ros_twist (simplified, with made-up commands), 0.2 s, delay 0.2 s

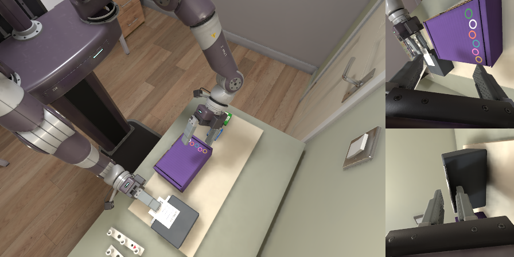R 530 -190 89, 99 0 -11, -11 0 -99, 26. L 538 53 167, -5 -69 -72, 53 60 -60, 93. Base. Camera 681 -163 777, -27 36 -89, 83 55 -3

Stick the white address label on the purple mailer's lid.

right_twist: {linear: {x: 0.006, y: 0.003, z: -0.003}, angular: {x: 0.00, y: 0.00, z: 0.00}}
right_gripper: {position: 0.026}
left_twist: {linear: {x: -0.005, y: 0.002, z: 0.005}, angular: {x: -0.01, y: 0.01, z: 0.05}}
left_gripper: {position: 0.093}
cmd_vel: {linear: {x: 0.000, y: 0.000}, angular: {z: 0.00}}
